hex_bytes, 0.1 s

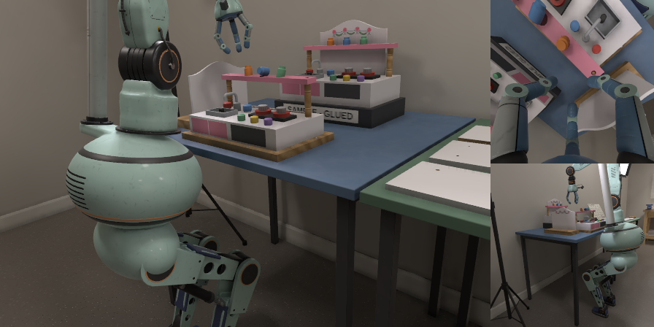R -27 38 1256, 19 97 -12, -81 22 55, 53, tips 0 -34 147, 30 18 147, -30 17 147. Base. Camera 1060, -2 32 95, 100 7 0

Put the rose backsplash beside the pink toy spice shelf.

79C9267E978B80B879A10800800800800800800800800800800800800
